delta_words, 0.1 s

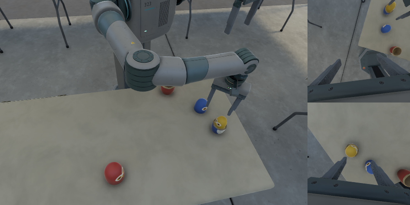R 317 669 494, 0 100 0, -89 0 45, 86. L 400 464 799, 0 100 0, -81 0 -59, 128. Base. Camera 790, 4 79 61, 100 -5 0

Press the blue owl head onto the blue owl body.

R left 29 down 14 away 53 tipaway 0 L right 0 tipaway 0 B500500500
